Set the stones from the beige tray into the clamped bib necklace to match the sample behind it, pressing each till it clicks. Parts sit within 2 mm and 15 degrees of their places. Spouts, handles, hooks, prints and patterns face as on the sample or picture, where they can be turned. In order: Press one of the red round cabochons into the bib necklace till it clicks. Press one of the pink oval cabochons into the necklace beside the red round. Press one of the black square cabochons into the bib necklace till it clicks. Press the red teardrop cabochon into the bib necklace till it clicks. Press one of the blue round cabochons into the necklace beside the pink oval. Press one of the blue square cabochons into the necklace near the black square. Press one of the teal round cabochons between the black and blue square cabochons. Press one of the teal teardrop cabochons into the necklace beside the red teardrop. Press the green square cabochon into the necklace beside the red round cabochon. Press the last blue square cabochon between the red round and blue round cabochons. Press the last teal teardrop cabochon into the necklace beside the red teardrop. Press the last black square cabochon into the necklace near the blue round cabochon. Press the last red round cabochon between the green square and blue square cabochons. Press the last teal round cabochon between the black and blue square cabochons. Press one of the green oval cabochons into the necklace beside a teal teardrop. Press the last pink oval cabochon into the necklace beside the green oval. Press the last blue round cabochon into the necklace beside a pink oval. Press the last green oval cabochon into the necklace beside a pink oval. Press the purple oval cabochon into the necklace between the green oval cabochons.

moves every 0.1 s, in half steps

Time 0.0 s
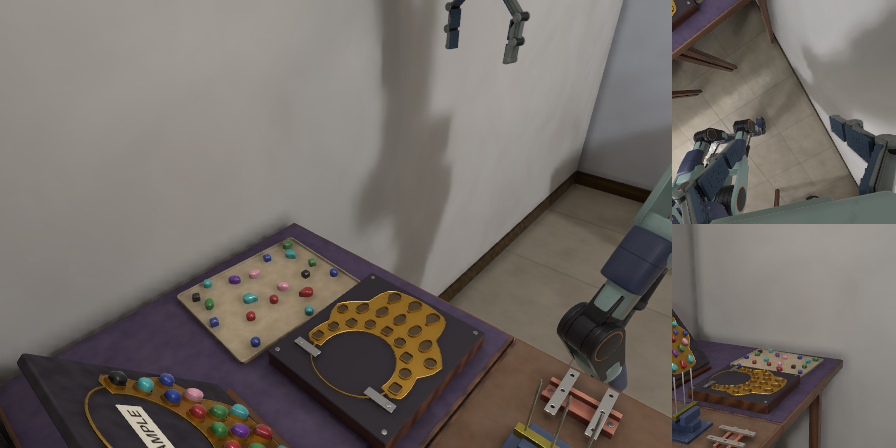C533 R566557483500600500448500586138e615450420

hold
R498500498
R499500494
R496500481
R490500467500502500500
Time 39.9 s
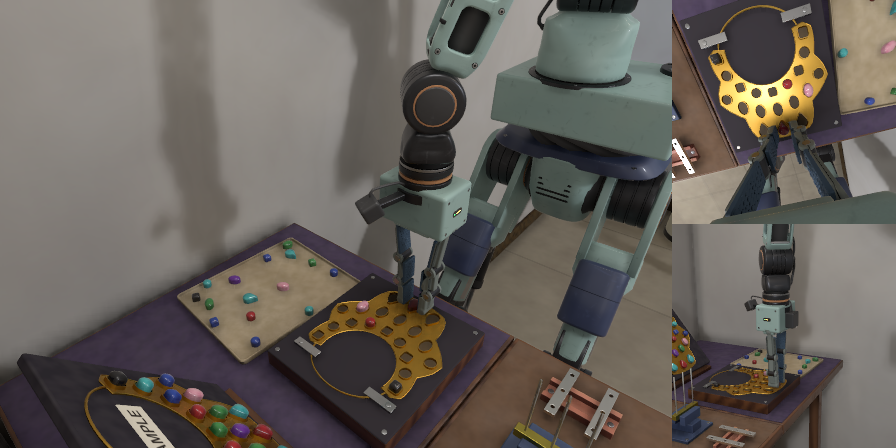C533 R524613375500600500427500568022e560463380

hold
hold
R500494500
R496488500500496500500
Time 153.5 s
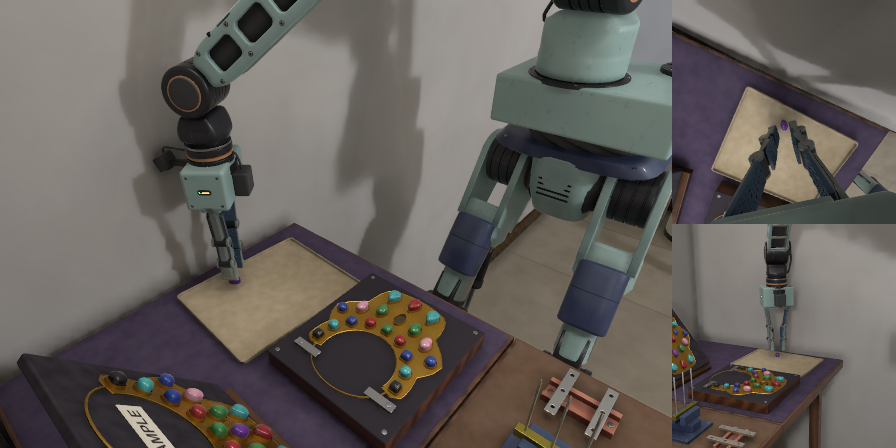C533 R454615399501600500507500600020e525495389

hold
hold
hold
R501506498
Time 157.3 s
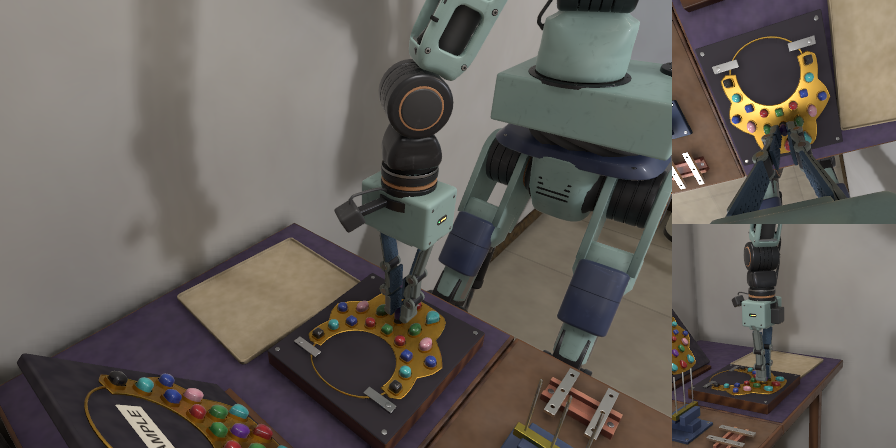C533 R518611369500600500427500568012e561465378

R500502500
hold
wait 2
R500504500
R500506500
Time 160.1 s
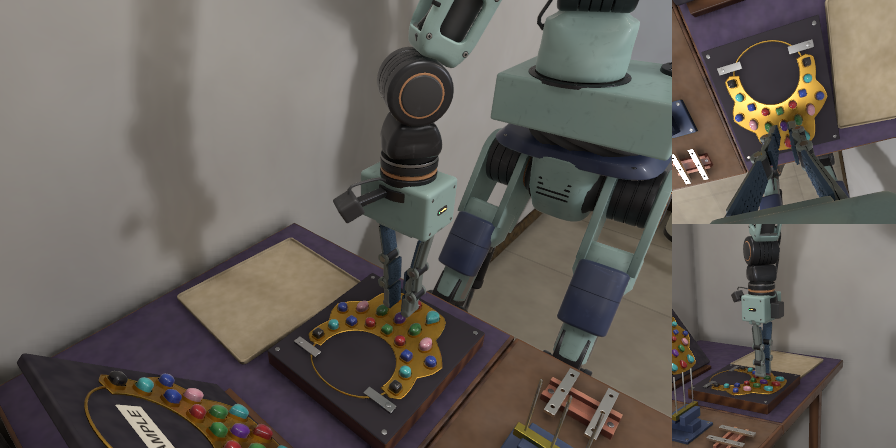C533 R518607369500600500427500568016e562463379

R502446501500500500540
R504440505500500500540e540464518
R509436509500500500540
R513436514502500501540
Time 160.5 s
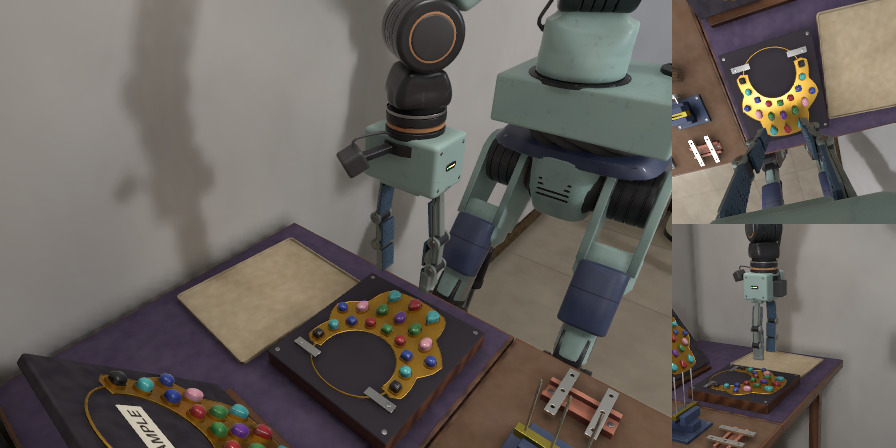C533 R520593370500600499427500568063e570455384

R516438517500500500540
R519444519500500500540
R517452520501500498540
R514462516503500499539
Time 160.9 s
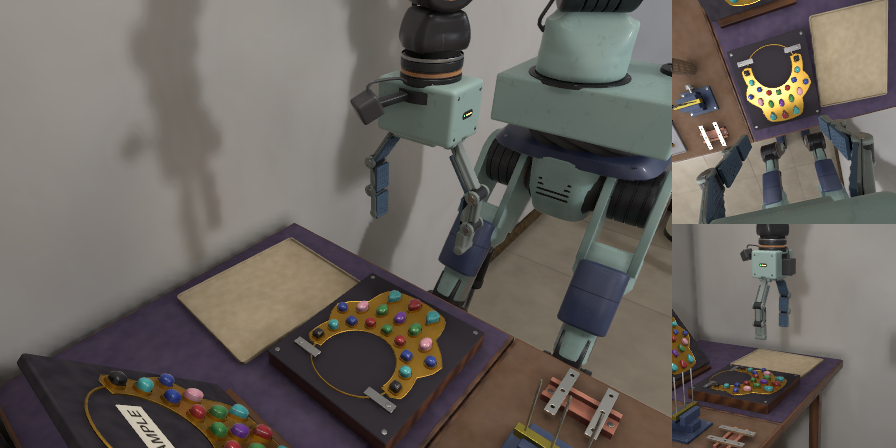C533 R524582374500600499427500568120e577446392

R510474512
R506486505
R502494501
hold
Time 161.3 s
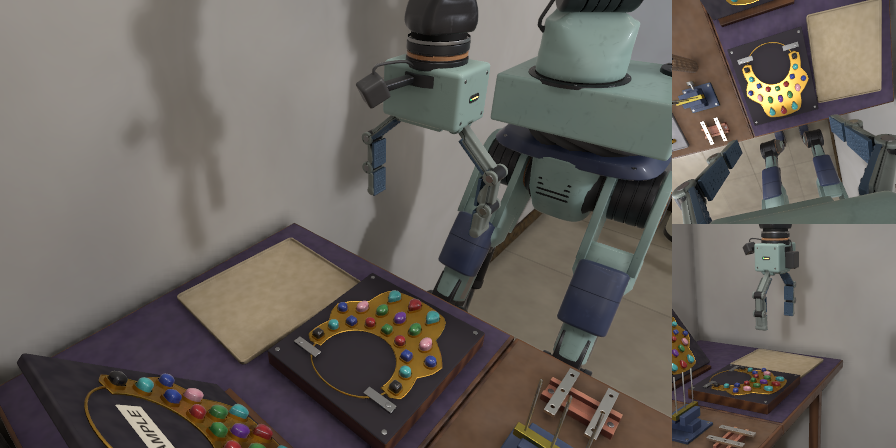C533 R525579375500600500427500568137e580444395

R500500500
hold
hold
hold
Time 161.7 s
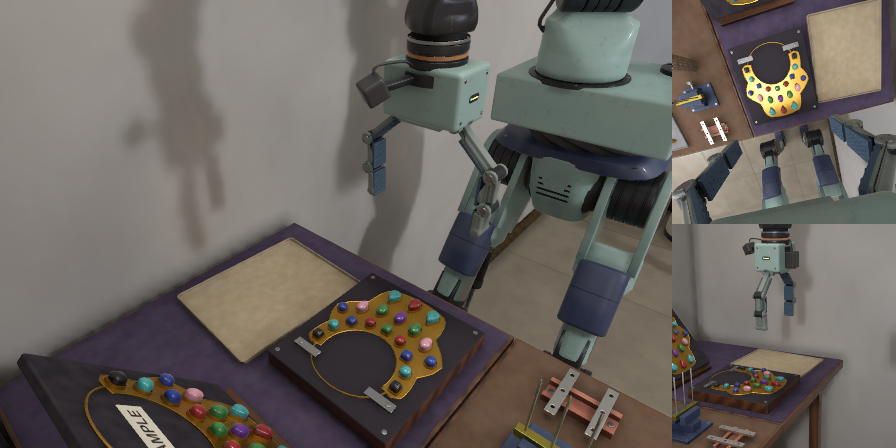C533 R525579375500600500427500568137e580444395

hold
hold
hold
hold
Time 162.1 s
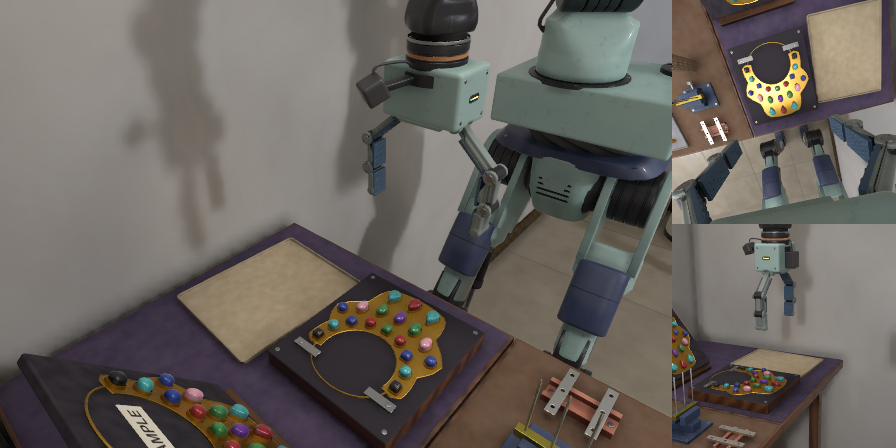C533 R525579375500600500427500568137e580444395

done
